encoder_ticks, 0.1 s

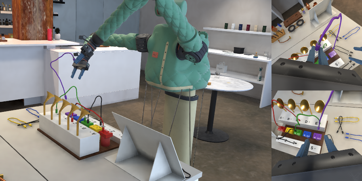R joints 78 84 -88 136 -121 50 -143, 619 -356 339, 58 27 -77, 42 -91 0, 50. L joints 132 3 -125 113 -113 47 -105, 707 -210 474, 65 -22 -73, -63 -69 -36, 12. Torso joints 791. Base. Camera 1687 1411 780, -66 -71 -25, -74 67 6
2934,3008,1046,3600,666,2612,421,50,3551,2078,626,3336,761,2582,852,12,791,0,0,2048

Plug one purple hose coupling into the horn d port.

2934,3009,1046,3600,666,2612,422,50,3551,2078,627,3336,760,2582,853,0,791,0,0,2048
